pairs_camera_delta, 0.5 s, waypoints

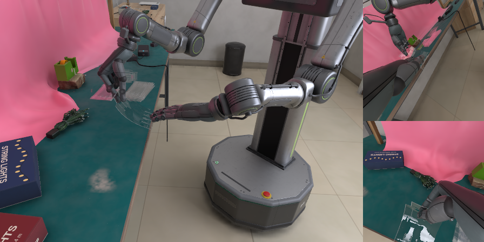R -206 -79 873, 26 95 15, -96 23 18, 0, tips 19 47 150, 20 62 150, 8 53 76, -12 51 68, -26 49 62. L 15 55 809, -26 81 53, 77 51 -39, 35, tips 66 -123 88, 32 -170 115, 5 -182 121, -21 -172 116, -47 -146 101. Camera 1232, 3 -85 -52

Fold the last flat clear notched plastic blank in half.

R: position x=-40 y=-2 z=+0 rotation rx=-0.1 ry=+0.0 rz=+0.2 thumb thumb_x=+0 thumb_y=+13 thumb_z=-4 index index_x=+2 index_y=-8 index_z=-2 middle middle_x=+0 middle_y=+0 middle_z=+0 ring ring_x=+0 ring_y=+0 ring_z=+0 little little_x=+0 little_y=+0 little_z=+0 | L: position x=+0 y=+0 z=+0 grip=+1 thumb thumb_x=+0 thumb_y=+0 thumb_z=+0 index index_x=+0 index_y=+0 index_z=+1 middle middle_x=+0 middle_y=-1 middle_z=+1 ring ring_x=+0 ring_y=+1 ring_z=+1
